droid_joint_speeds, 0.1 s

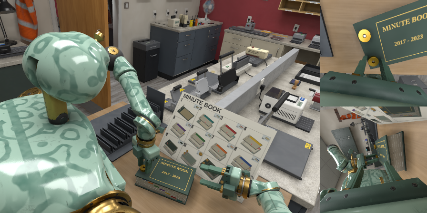R joints 85 32 -111 62 -31 97 -57, 475 -92 118, -42 89 -16, 8 -14 -99, 60. L joints 114 23 -121 125 -108 72 78, 340 85 80, 0 0 -100, 2 -100 0, 37. Torso joints 368. Base. Camera -22 -406 715, 55 66 -51, 79 -60 8

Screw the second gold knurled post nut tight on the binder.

[0.00, 0.00, 0.00, 0.00, 0.00, 0.01, -0.01, 0.46, -0.23, 0.09, 0.24, 0.00, -0.22, 0.31, 2.16, 0.67, 0.000, 0.000, 0.000, 0.00]
